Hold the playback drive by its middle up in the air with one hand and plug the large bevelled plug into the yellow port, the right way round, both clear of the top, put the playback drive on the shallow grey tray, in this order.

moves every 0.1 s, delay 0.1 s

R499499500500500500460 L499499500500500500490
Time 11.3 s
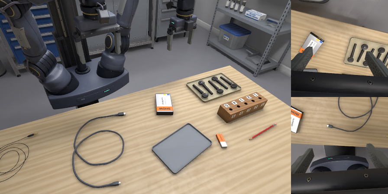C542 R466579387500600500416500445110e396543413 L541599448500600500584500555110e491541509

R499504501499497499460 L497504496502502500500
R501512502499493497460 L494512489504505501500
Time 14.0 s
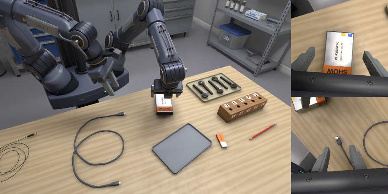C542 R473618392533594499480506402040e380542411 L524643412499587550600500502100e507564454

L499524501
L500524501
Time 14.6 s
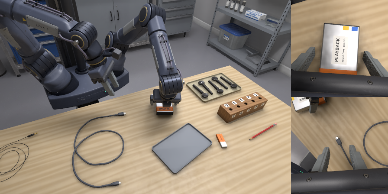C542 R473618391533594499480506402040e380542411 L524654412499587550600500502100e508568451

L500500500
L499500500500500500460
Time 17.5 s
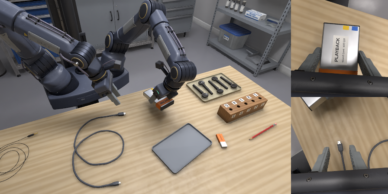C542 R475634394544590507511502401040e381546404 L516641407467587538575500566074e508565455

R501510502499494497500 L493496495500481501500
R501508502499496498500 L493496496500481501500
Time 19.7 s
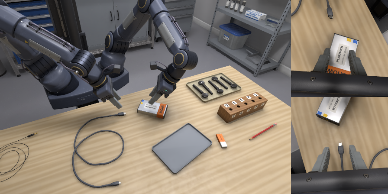C542 R476638395546588509520500402040e382547401 L508638401450586505509500600045e507557464

L499499501500500500540
hold
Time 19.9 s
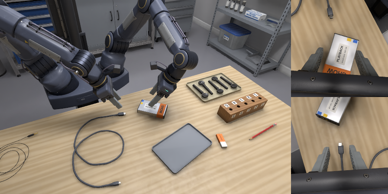C542 R476638395546588509520500402040e382547401 L508638401450586505509500600081e507557464

hold
hold
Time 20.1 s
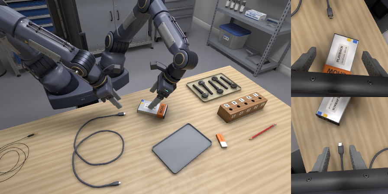C542 R476638395546588509520500402040e382547401 L508638401450586505509500600099e507557464

hold
L500502501500502500500
L501507502500507500500
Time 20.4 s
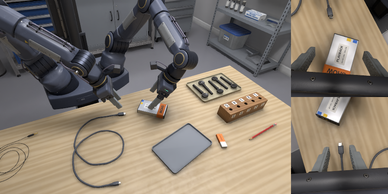C542 R476638395546588509520500402040e382547401 L508638401450586505509500600099e507557464

L503512504499511500500
L504517505499513500500
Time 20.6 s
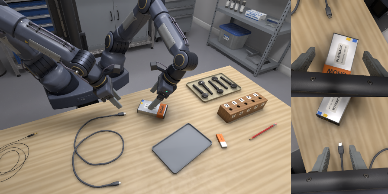C542 R476638395546588509520500402040e382547401 L509640402450586508515500599099e508559462

L503522505500512500500
L501526503500507499500
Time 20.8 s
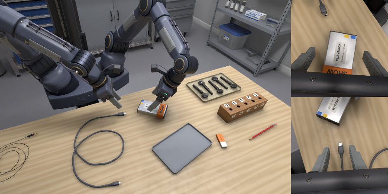C542 R476638395546588509520500402040e382547401 L510643402451586511523501597099e509560461

L500525501
L500519501
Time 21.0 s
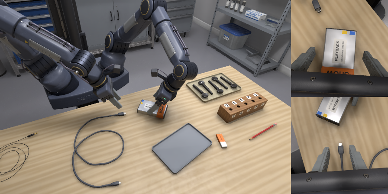C542 R476638395546588509520500402040e382547401 L510649403452586514528500596099e510563459

L500512501500500500500
hold
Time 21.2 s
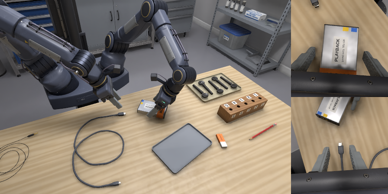C542 R476638395546588509520500402040e382547401 L510654403452587514529500596099e511565457

hold
L500499500500500500460
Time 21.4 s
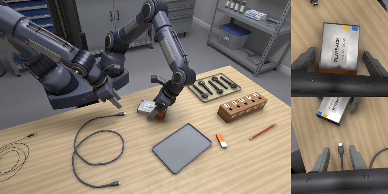C542 R476638395546588509520500402040e382547401 L510655403452586514529500596099e511565457

L500499500500500500460
L499499501500500500460
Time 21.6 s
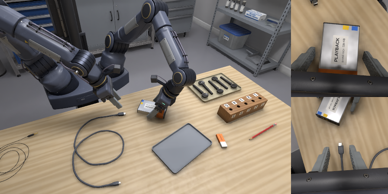C542 R476638395546588509520500402040e382547401 L510655403452586514529500596099e511565457

L499499501
L499499501500500500460
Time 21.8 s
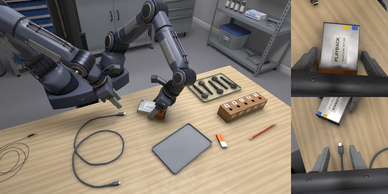C542 R476638395546588509520500402040e382547401 L510654403452586514529500596084e511565457

L500499500500500500490
L500499500500500500490
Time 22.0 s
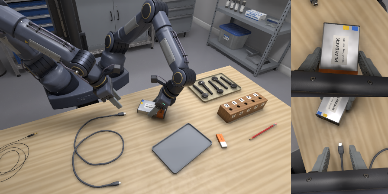C542 R476638395546588509520500402040e382547401 L510654403452586515529500596075e511565457

L499499501500500500490
L499499501
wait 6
L499500500
hold
hold
L499486500
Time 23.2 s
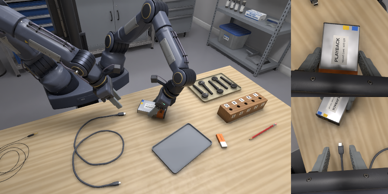C542 R476638395546588509520500402040e382547401 L510654403452586515529500596074e511565457

L498473500500499500500
L496469499500493499500
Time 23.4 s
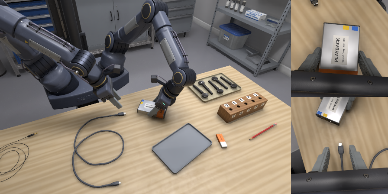C542 R476638395546588509520500402040e382548401 L510653403452586515529500596074e510565457

L494474497500486500500
L493480495500482500500
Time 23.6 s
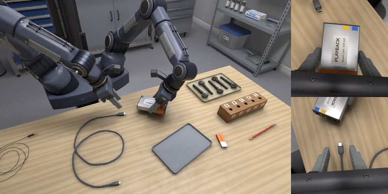C542 R476638395546588509520500402040e382547401 L510646402452587512525500597074e509561460

L493485495500481500500
L493488495500482500500
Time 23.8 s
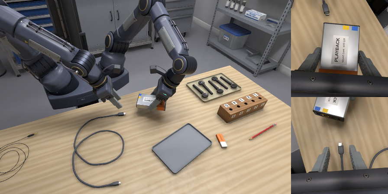C542 R476638395546588509520500402040e382547401 L508641401451587504508500600074e507557464

L494488495499482500500
L495490495499485500500
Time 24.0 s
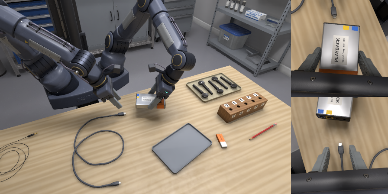C542 R476638395546588509520500402040e382547401 L507640400450587499498500600074e506556466

L496493497500489500500
L497496499500494500500
